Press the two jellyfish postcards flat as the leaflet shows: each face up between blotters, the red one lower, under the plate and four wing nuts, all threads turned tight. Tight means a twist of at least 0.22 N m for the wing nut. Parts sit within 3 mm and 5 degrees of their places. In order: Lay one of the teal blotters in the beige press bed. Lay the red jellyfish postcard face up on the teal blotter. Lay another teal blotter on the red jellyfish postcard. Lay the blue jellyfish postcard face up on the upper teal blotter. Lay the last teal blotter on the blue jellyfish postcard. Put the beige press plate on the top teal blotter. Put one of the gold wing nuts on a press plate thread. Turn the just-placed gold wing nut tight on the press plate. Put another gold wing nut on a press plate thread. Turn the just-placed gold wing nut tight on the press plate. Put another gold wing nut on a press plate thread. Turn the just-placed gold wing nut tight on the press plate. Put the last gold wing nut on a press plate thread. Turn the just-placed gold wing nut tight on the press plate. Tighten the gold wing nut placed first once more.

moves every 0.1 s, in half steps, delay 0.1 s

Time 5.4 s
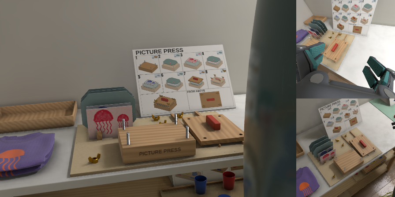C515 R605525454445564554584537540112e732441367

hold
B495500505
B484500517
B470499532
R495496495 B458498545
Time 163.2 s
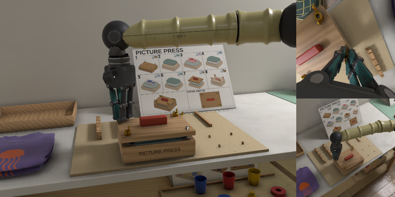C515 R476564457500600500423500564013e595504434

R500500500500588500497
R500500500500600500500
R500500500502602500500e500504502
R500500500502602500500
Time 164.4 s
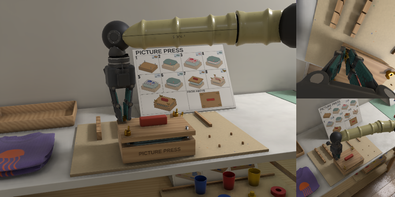C515 R476565457500600500597500523013e595505434

R500500500502582500500
R500500500500542500500
hold
hold
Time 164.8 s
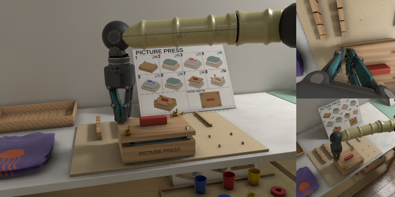C515 R476565457500600500597500476013e595504434

R500500500500496500532
R500500500500486500500
R500500500500452500500
R500498500500418500500e500504502
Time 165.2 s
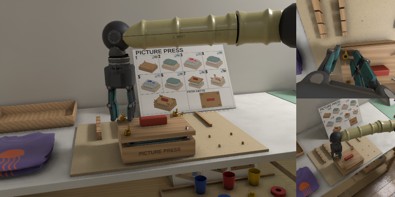C515 R476565457500600500599500485046e595504434

R500498500500404500500
R500500500500402500500
R500500498500402500500
R500500498500402500500e498504502
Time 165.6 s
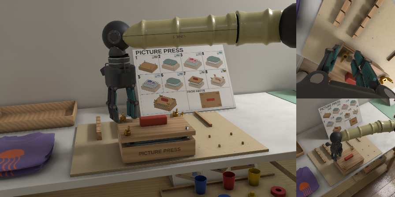C515 R476565457500600500584500555045e595505434

R500500500500400500500
R500500500500402500500
R500498500500402500500
R500498498498402500500e498504502
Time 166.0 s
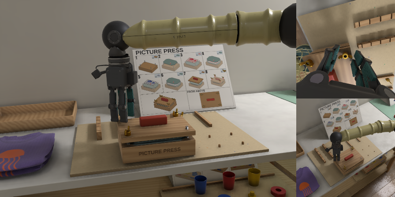C515 R476565457500600501523499597045e595505434

R500500500498402500500
R500502500500402500500
R500500500500402500500
R500498498500412500466
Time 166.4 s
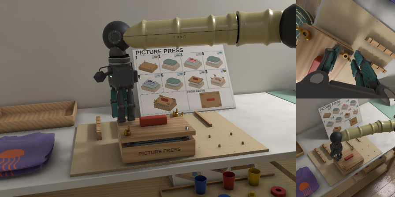C515 R476565457500600500450500586045e595505434

R500498500500444500500e498504500
R500500500500478500500
R500500500500500500500
R500500500500522500500
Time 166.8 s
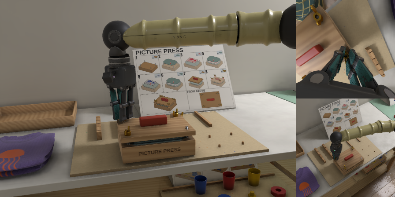C515 R476565457500600500423500564013e595505434

R500500500500558500500
R500500500500588500500
R500500500502600500500e498502500
R500500500502602500500
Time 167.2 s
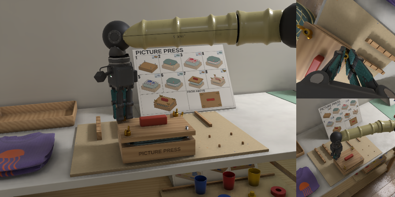C515 R476565457500600500463500593013e595504434

R500500500500602500500
R500500500500600500500
R500500500500602500500e498504500
R500500500500602500500
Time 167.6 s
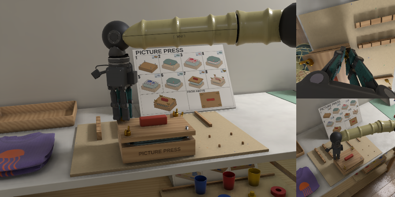C515 R476565457500600500539500592013e595504434

R500500500500600500500
R500500500502602500500e502500502
R500500500502602500500
R500500500500602500500
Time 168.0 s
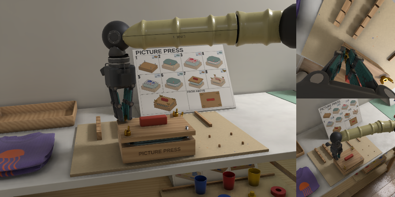C515 R476565457500600501592500538013e595505434

R500500500500602500500e500502502
R500500500500580500500
R500500500500540500500
R500500500502510500500
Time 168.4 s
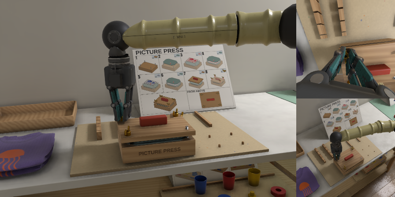C515 R476565457500600500597500474013e595505434

hold
R500500500500500500500
R500500500500498500532
R500500500500494500500
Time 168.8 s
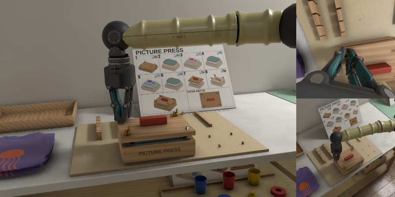C515 R476565457500600500596500473013e595505434

R500500500500474500500
R500500500500438500500
R500500498500412500500
R500500498500402500500
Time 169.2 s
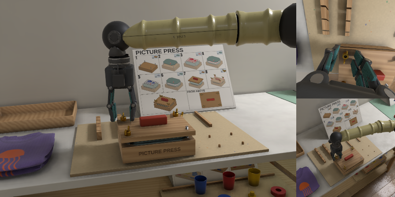C515 R476565457500600501600500506045e595504434

R500500500500402500500
R500498500500402500500
R500498500500400498500e500510500
R500500500500402498500
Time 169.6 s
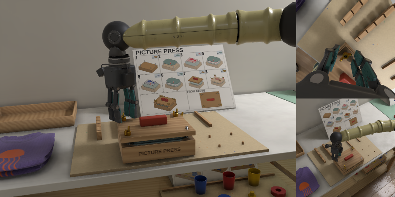C515 R476565457500600501569500573045e595504434

R500502500498402500500
R500498500498402500500
R500498500500402500500
R498500498500402500500e498502500
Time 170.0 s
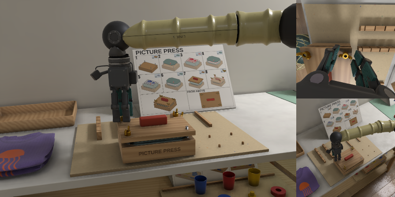C515 R476565457500600500499500600045e595505434

R500500498500402500500
R500500500500402500465
R500498500500424500500
R500500500500460500500
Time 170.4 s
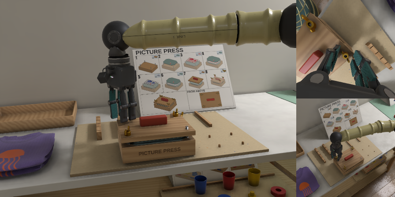C515 R476565457500600501433499574033e595504434

hold
R500500500500506500500
R500500500500536500500e498506500
R500500500500572500500
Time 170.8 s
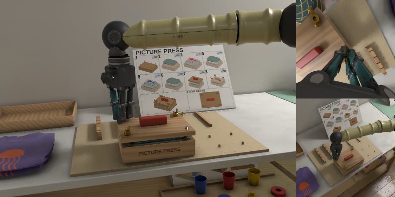C515 R476565457500600501429499571013e595504434

R500500500500594500500
R500500500500600500500e500502502
R500500500500600500500
R500500500500600500500
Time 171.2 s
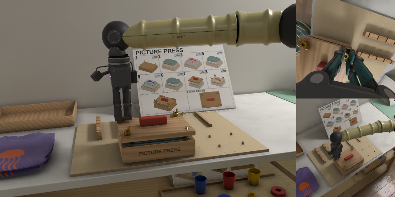C515 R476565457500600500492500600013e595505434

R500500500502600500500e500504502
R500500500502600500500
R500500500500600500500
R500500500500600500500
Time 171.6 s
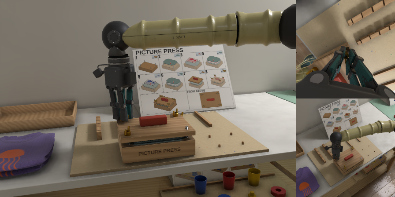C515 R476565457500600500563500578013e595505434

R500500500500602500500
R500500500502600500500e500504502
R500500500502600500500
R500500500500602500500
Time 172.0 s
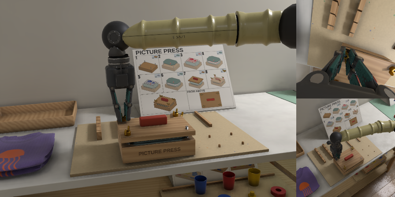C515 R476565457500600500599500511013e595505434

R500500500500598500500
R500500500502600500500e500502502
R500500500502576500500
R500500500500536500500
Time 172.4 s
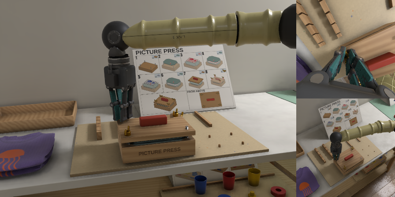C515 R476565457500600501581500441013e595505434

R500500500500510500500
hold
hold
R500500500500496500532
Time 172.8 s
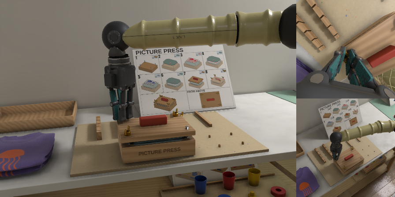C515 R476565457500600500575500434013e595505434

R500500500500486500500
R500500500500452500500
R500500500500418500500
R500500498500404500500
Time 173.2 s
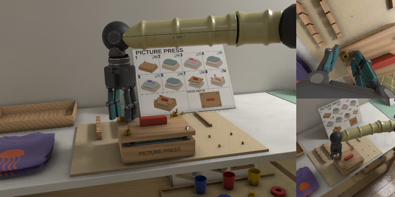C515 R476565457500600500590500455045e595505434

R500500498500402500500e500504502
R500500500500400500500
R500500500500400500500
R500498500500402500500
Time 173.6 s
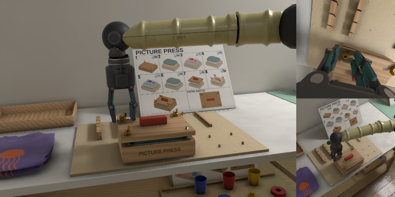C515 R476565457500600501595500530045e595505434

R500500500500402500500
R500500500500402500500
R500500500500402498500e498508500
R500498500500402498500
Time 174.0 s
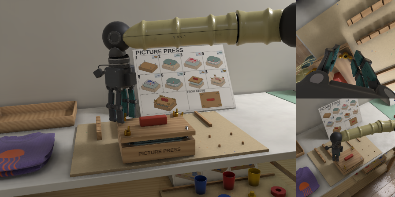C515 R476565457500600501549499587045e595504434

R500500498498402500500
R500498500498402500500
R500500500500412500466
R500500500500446500500
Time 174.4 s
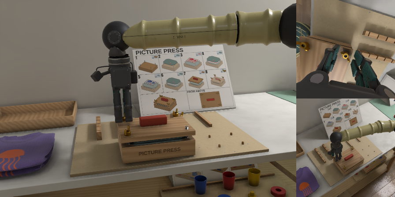C515 R476565457500600500477500597045e595505434

R500500500500478500500
R500500500500500500500
R500500500500522500500e500506502
R500500500500558500500
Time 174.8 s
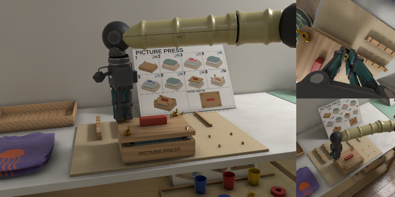C515 R476565457500600500464500593013e595504434

R500500500500588500500
R500500500502598500500e500502502
R500500500502600500500
R500500500500600500500
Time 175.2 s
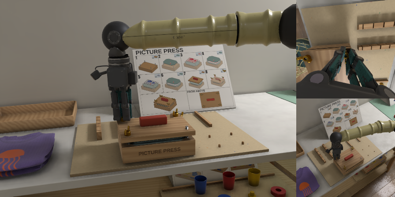C515 R476565457500600501528499596013e595505434

R500500500500600500500
R500500500500600500500e500502502
R500500500502600500500
R500500500502600500500
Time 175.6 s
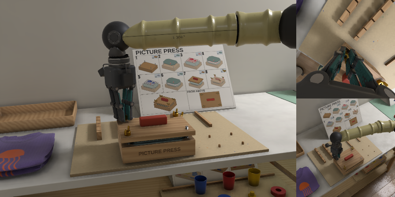C515 R476565457500600500587500550013e595505434

R500500500500600500500e500502502
R500500500500600500500
R500500500502600500500
R500500500502600500500e500502502
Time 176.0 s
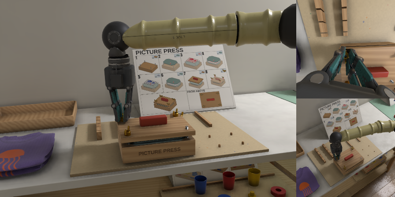C515 R476565457500600500597500476013e595505434

R500500500500582500500
R500500500500542500500
hold
hold
